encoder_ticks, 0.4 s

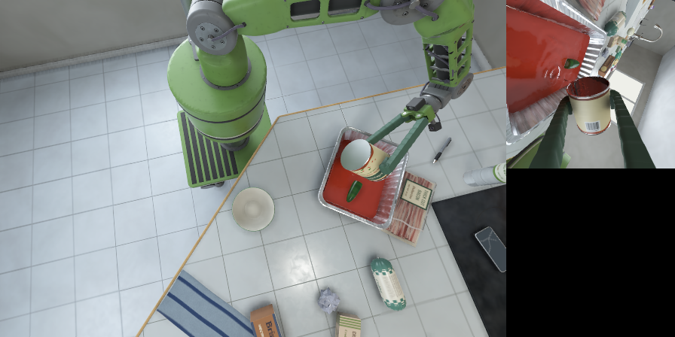R joints 21 68 68 129 -101 18, 458 -415 146, -82 -50 -29, 12 -63 76, 100. Torso joints 96. Camera 51 -498 769, 5 22 -97, 97 -23 0
2293,2821,2820,3512,895,2255,100,96

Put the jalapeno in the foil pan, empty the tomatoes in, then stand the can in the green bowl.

2293,2821,2820,3512,895,2255,88,96
